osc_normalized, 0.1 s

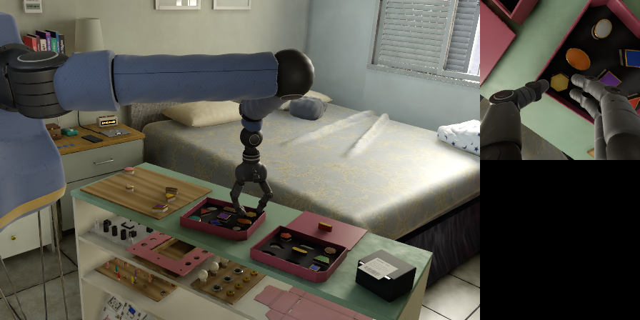R 733 -416 54, 2 -4 -100, -65 76 -5, 40, tips 0 -32 177, 15 30 178, -15 31 179. Base. Camera -597 -1172 798, 80 49 -35, 53 -84 5

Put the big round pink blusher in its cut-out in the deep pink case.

[-0.004, -0.002, 0.032, 0.000, 0.000, 0.000, 0.48, 0.000, 0.000, 0.000, 0.000, 0.000, 0.000, 0.000, 0.000, 0.000, 0.000, 0.000, 0.000]
